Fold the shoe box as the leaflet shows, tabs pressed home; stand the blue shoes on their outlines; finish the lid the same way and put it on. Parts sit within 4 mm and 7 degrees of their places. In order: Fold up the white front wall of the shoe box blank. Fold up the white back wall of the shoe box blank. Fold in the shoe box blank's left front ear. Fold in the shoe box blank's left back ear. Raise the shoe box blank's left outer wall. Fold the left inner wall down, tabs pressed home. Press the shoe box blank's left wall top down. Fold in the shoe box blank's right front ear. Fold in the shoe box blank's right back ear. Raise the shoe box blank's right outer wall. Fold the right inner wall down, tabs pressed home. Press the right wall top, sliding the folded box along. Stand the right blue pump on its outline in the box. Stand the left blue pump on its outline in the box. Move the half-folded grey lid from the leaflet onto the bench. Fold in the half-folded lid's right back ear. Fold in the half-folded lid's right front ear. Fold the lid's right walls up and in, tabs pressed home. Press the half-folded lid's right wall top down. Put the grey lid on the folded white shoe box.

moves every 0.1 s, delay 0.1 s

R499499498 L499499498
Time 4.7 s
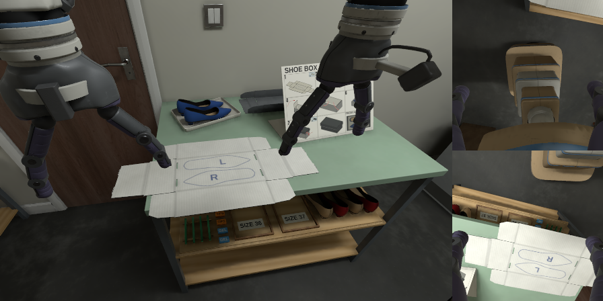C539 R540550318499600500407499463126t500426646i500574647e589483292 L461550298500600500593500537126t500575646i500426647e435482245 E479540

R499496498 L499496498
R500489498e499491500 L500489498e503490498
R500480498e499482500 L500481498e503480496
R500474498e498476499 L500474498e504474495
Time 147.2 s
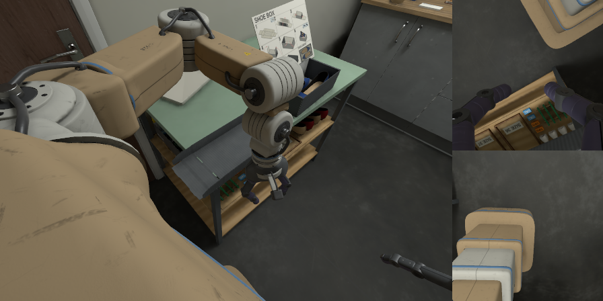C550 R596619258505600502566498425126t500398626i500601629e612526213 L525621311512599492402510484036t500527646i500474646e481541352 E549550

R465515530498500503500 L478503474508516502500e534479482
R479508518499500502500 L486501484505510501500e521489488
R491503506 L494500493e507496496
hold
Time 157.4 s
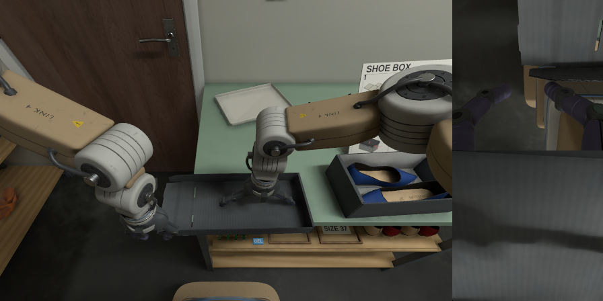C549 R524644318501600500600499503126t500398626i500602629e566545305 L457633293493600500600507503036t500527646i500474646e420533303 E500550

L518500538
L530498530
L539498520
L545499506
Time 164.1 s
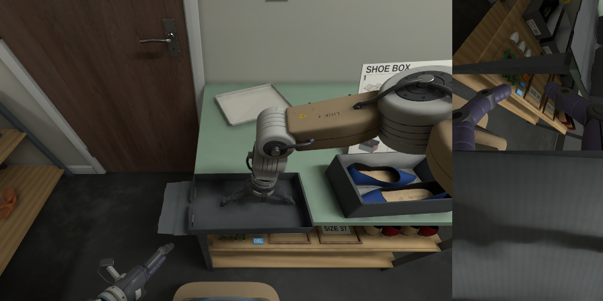C549 R524645318501600500600499503126t500398626i500602628e566545306 L460653289539557572548421537035t500526646i500474646e385592247 E500550

L502469514496509505500
L502467507494512507500
L502472505493514508500
L504477505493515509500t500503500e485457530
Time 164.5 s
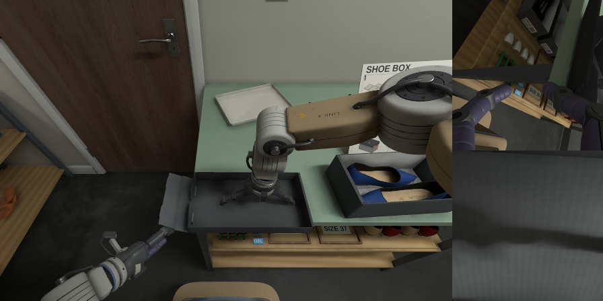C549 R524645318501600501600499501126t500398626i500602628e566545306 L460645296543563564557426535033t500524646i500474646e379582255 E500550

Rt500504503 L506481505493515510500t500504500
L507484505494515511500
L507486506494516510500
L508487510493517509500
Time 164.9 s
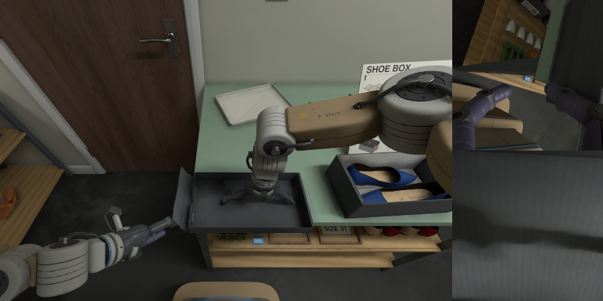C549 R524645318501600500600499501126t500398626i500602628e567545305 L463637298546574549573437527036t500527646i500474646e375566267 E500550

L508489515492517508500
L509492523493516505500
L511493528494516499500t500500501
L513493531495515493500
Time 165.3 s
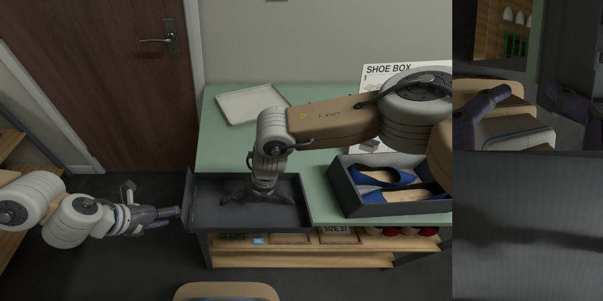C549 R524645318501600500600499501126t500398626i500602628e566545305 L466633304548582532583446514036t500527646i500474646e381550282 E500550

Rt500504503 L514492529497511490500e506496506
L520492520499507494500e514495513
L525495508500503503500t500507502e525495521
L525499501500500511500t500512503e536491527
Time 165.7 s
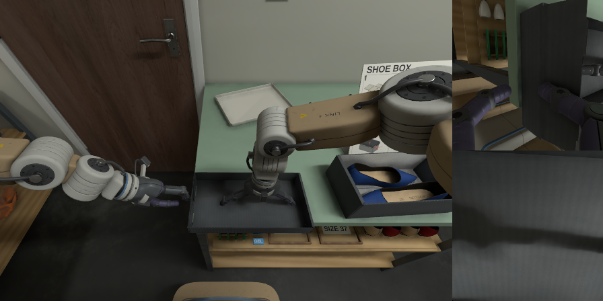C549 R524645318501600501600499501126t500399626i500602628e567545305 L471631315560578519579439503027t500518644i500474646e385547286 E500550

L521503499500499516500t500516505
L513507498500500520500t500512503
Ri500495504 L507507499500500520500t500502501
L504507499500500520500t500492498i500507499
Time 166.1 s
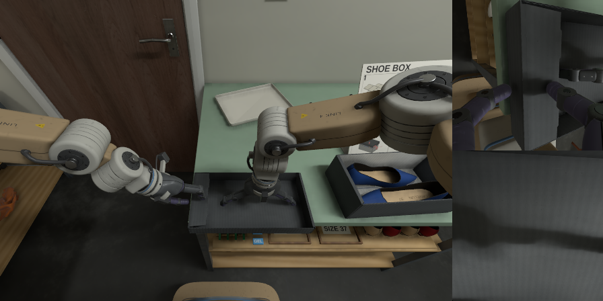C550 R524645318501600500600499501126t500399626i500603628e566545305 L478632316543588518590456503040t500531647i500474646e400542297 E500550

L504507499500500519500t500485496i500514496
L503506499500499518500t500491497i500507498
Rt500503503i500494505 L501505499500499515500t500493498i500504499
L501505498500500513500t500495499i500503500
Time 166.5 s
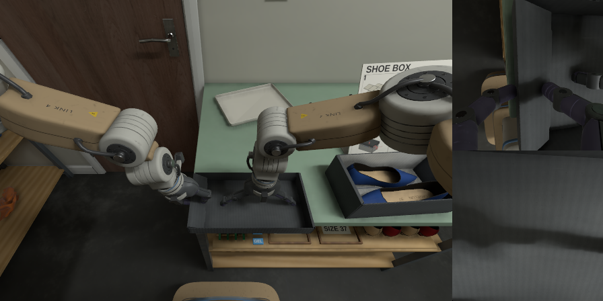C550 R524645318501600500600499501126t500399626i500603628e566545305 L478635316518597518598481503025t500523645i500482644e420537303 E500550

L500505498500500511500t500496500
L500505499500500511500t500497500i500503500
Ri500493505 L500503499500500509500t500497500i500504499
L499502498i500504499
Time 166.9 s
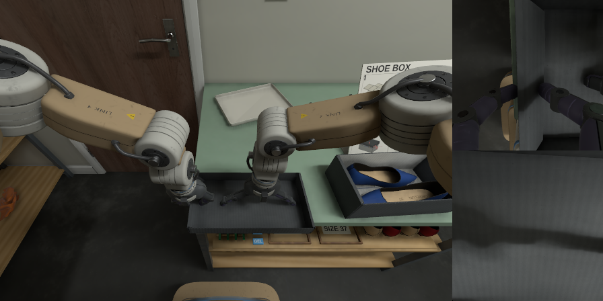C550 R524645318501600500600499501126t500398626i500603628e566545305 L478637316502598517600498504019t500519645i500484645e433537304 E500550

L497500499500500499500t500497500i500505499
Ri500494505 L495500499500501495500t500496499i500506498
Ri500494505 L495499499500501493500t500494499i500507499
L497499499500500495500t500492498i500507498
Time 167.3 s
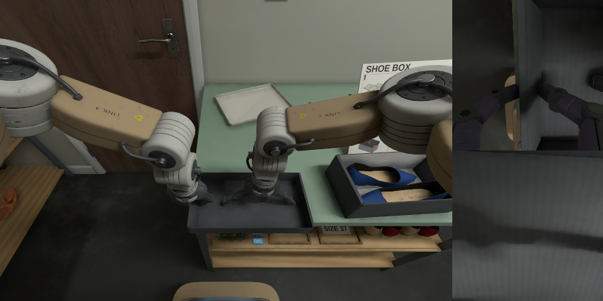C550 R524645318501600500600499501126t500398626i500602628e566545305 L477638316501598517600498503015t500518645i500487644e433537304 E500550

Lt500491497i500506498
L499498499t500489496i500507497
Ri500493506 Lt500488496i500509497
Lt500488496i500510497
Ri500492506 L499499499501500499500t500487495i500512495
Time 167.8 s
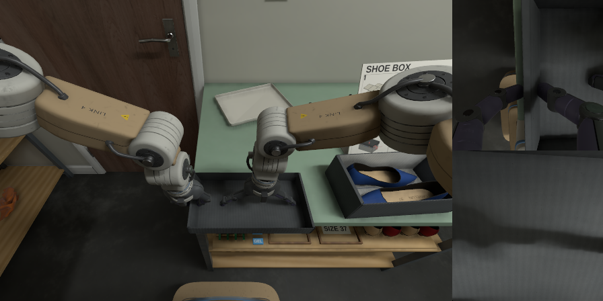C550 R524645318501600500600499501126t500398626i500603628e566545305 L477638316505598517600494503011t500517645i500490644e429538304 E500550

L498498499501500494500t500486494i500513494
L497497499500500489500t500485494i500515493
L497496499500500487500t500484494i500516493
L497495499500500487500t500483493i500517492
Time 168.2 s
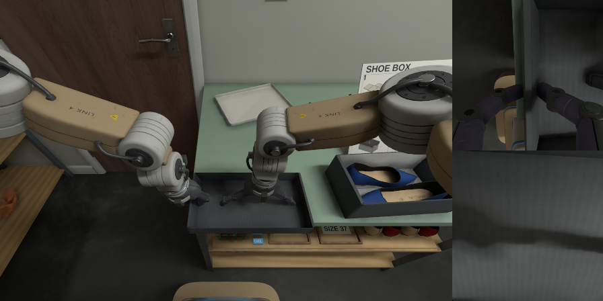C550 R524645318501600500600499502126t500398626i500603628e566545305 L477637316513598518599487503010t500516645i500490644e423538304 E500550

L498495500501500492500t500483493i500519491
R501506497 Lt500483492i500521489
Lt500482492i500523489
Lt500481491i500524487
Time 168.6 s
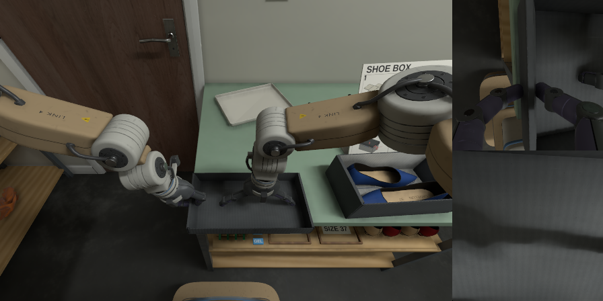C550 R524644318501600500600499502126t500398626i500602629e566545305 L476637315524595518597475503008t500514645i500489645e414540302 E500550

L501497500500500499500t500480491i500525487
L500497500500500497500t500480490i500527485
L500496500500500496500
L500496500501500495500t500478489i500529483
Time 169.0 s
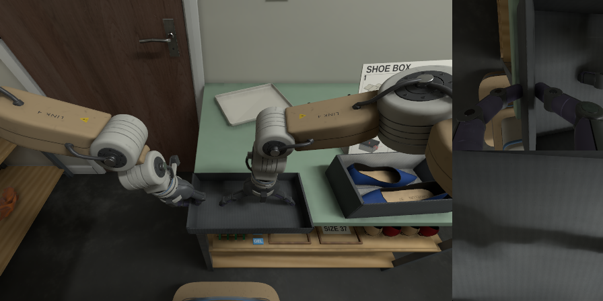C549 R523645318501600500600499502126t500398626i500602629e566545305 L476637316525595518596474503008t500514646i500489645e413540302 E500550

Rt500505503 L500496500501500495500
Lt500477488i500531482
Lt500476487i500532481
Rt500504503 Li500533480
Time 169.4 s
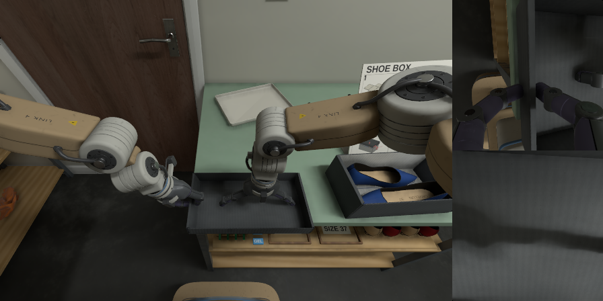C550 R523644318501600500600499502126t500399626i500602628e566545305 L476637316531593518595468503007t500514646i500489645e409542300 E500550

hold
hold
hold
L502495500t500480489i500533479
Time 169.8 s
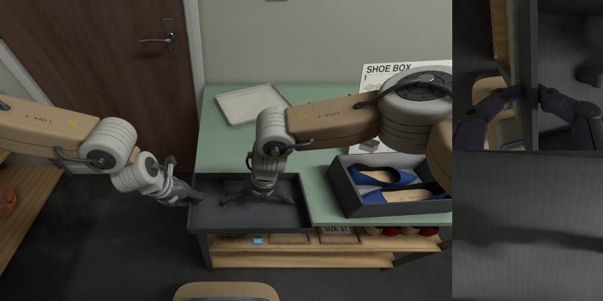C550 R523644318501600500600499502126t500399626i500602628e566545305 L476637316530593518595469503001t500509644i500491644e409542300 E500550

L502495500500500499500
L502496500500500497500
L501496500500500495500
L501496499500500494500
Rt500503503 L501495499501500495500
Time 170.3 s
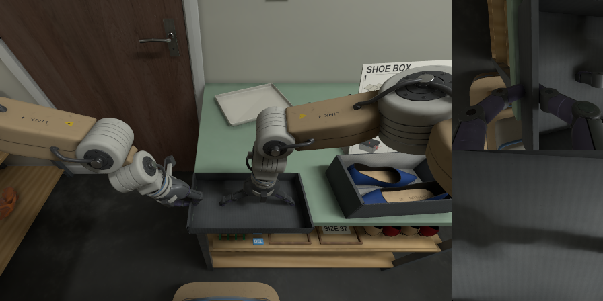C550 R523645318501600500600499502126t500399626i500602628e566545305 L476637316533593518594466503001t500509644i500491645e407542299 E500550

hold
hold
L502496499500500500500
L503496499500500505500t500484492i500526486
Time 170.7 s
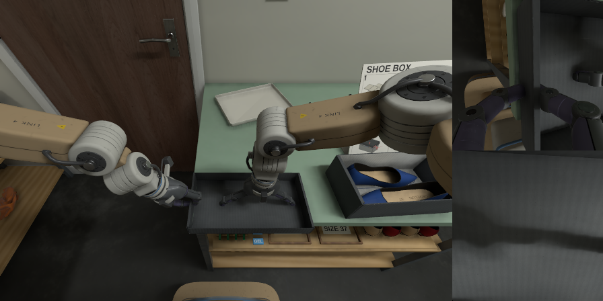C550 R524644318501600500600499502126t500398626i500602628e566545305 L476637316536591519593463503002t500509645i500491645e404543298 E500550

L504496499499500511500t500488494i500521489
Rt500504504 L504496499499500515500t500491496i500517492
L503496499500500517500t500494497i500515493
L503496499500500517500t500496498i500513495
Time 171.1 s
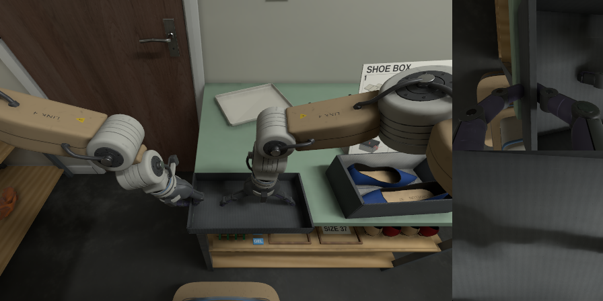C550 R524645318501600500600499502126t500398626i500602628e566545305 L476637316524596518597476503002t500509645i500491645e414540302 E500550

Rt500505504 L503497500500500517500t500497498i500511495e550489504
L502497499500500517500t500497499
L502498499500500516500t500498499i500510495
Rt500505504 L501500499500499511500i500511495
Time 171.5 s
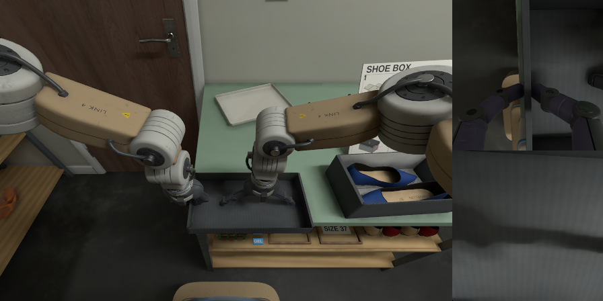C550 R523644318501600500600499502126t500398626i500602629e566545305 L476636316501599517600499503002t500509645i500490646e433536304 E500550

L501502499t500498499i500509496
L500503499
Ri500494505 L500504499i500508497
Rt500505504 L500504499t500499500
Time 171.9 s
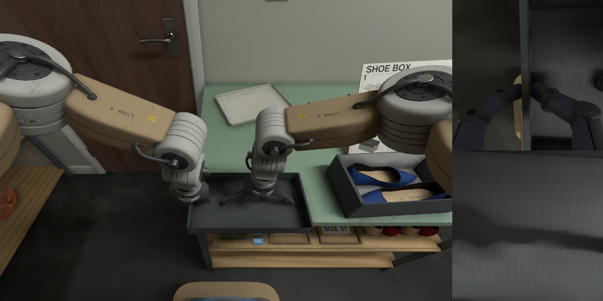C549 R523644318501600501600499502126t500398626i500602629e566545305 L477637316492598517600508503002t500510645i500491645e440536304 E500550

Li500507497
Rt500505504
hold
L501499499i500508497
Rt500505504
Ri500492506
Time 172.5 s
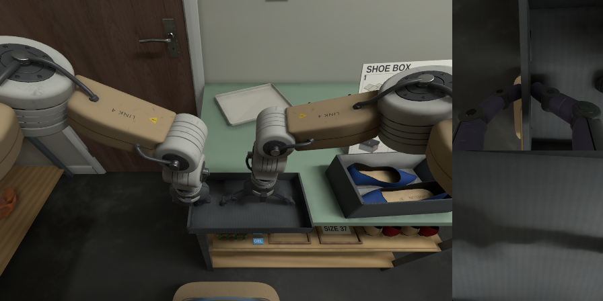C549 R523644318501600500600499502126t500398626i500603628e566545305 L477638316492598517600508503003t500510645i500491645e441537304 E500550

hold
Li500507497
Lt500499500i500503499
Lt500501500i500499500
Lt500503500i500497500
Lt500503500
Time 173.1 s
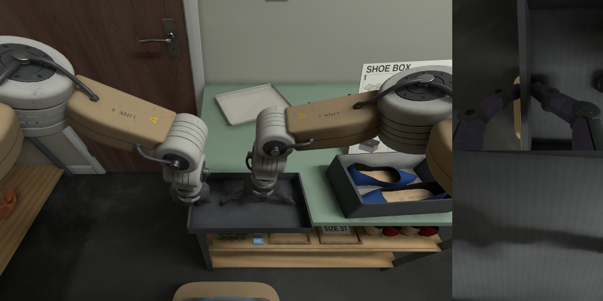C549 R523644318501600500600499502126t500398626i500602628e566545305 L477638316492598517600508503006t500511645i500488645e441537304 E500550

hold
L499498499
L499487499500500499500
L498473499t500501500
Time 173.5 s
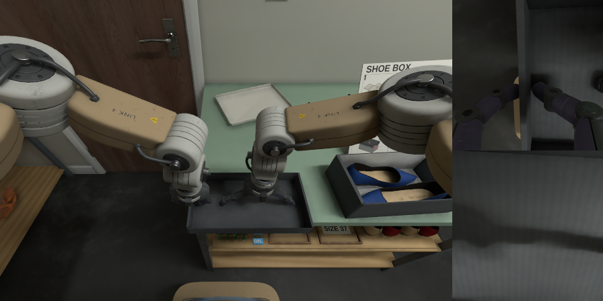C550 R523644318501600500600499502126t500398626i500602628e566545305 L477637316492598517600508503010t500513645i500487645e441537304 E500550

L497470498500500499500t500502500i500499501
L496475498t500502500i500498501
L493486499i500498501
L490495499t500501501i500498501
